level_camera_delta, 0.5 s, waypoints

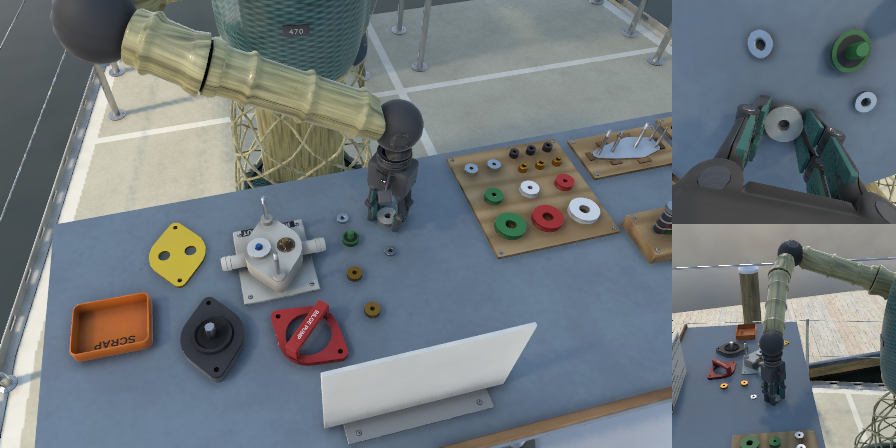R 100 861 709, 0 100 0, -85 0 52, 40. Base. Camera 879, 0 78 62, 100 0 0

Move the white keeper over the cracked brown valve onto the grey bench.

R500501499500500500511 B500500500
